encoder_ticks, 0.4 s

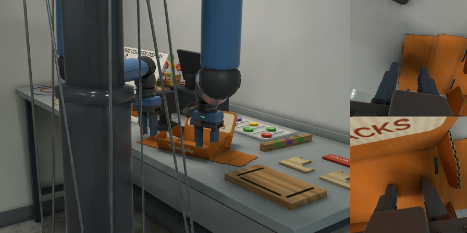R joints -32 -6 94 0 -87 37, 344 -48 15, 1 0 -100, -8 -100 0, 44. L joints -3 -11 100 4 -90 -5, 361 185 29, -1 -8 -100, -13 -99 8, 35. Torso joints 789. Base. Camera -890 -682 468, 83 50 -25, 52 -85 0
1680,1976,3115,2045,1057,2466,44,2018,1925,3190,2099,1021,1994,35,789,0,0,2048

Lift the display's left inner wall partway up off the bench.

1681,1976,3091,2047,1075,2465,44,2019,1933,3149,2094,1049,1988,50,788,0,0,2048
